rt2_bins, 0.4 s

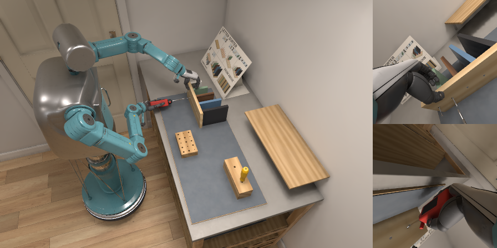R 442 118 69, 100 5 -5, -7 86 -50, 35, tips 8 21 123, 22 69 125, 5 73 126. L 630 114 162, 5 1 -100, -100 -5 -5, 27, tips 15 -26 124, 21 -69 126, 4 -68 125. Base. Camera 302 -980 1219, 16 61 -78, 97 -26 0

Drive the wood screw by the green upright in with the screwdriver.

0 128 128 128 128 128 128 200 127 127 128 128 128 128 128 129 128 130 150 129 128 128 120 182 128 128 128 128 128 128 128 128 128 128 128 128
